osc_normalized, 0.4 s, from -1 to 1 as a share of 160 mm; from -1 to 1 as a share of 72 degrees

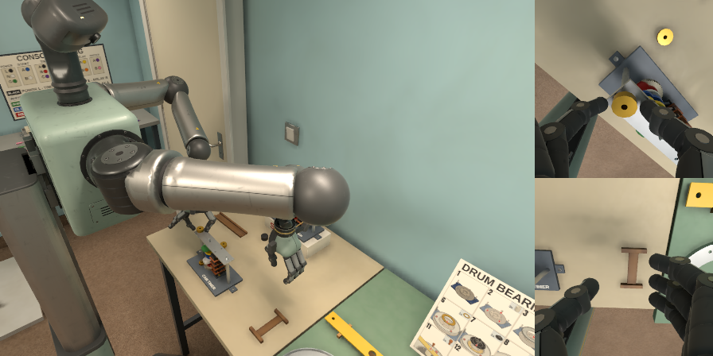R 416 -292 189, 0 1 -100, 12 -99 -1, 51, tips 0 -35 145, 23 34 147, 0 34 147, -23 34 147. L 335 73 147, -2 3 -100, 68 -73 -3, 32, tips 0 26 145, 23 -100 132, 0 -24 147, -23 -100 131. Base. Camera -56 -811 939, 53 66 -53, 78 -62 0

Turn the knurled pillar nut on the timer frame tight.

[0.000, 0.002, 0.001, 0.000, 0.000, 0.000, 0.18, 0.000, 0.000, 0.000, 0.000, 0.000, 0.000, 0.000, 0.000, 0.000, 0.000, 0.000, 0.000, -0.001, 0.003, -0.003, -0.003, 0.003, 0.698, 0.48, 0.000, 0.000, 0.000, 0.000, -0.007, -0.007, 0.000, 0.000, 0.000, 0.000, 0.000, 0.000, 0.000, 0.000, 0.000]
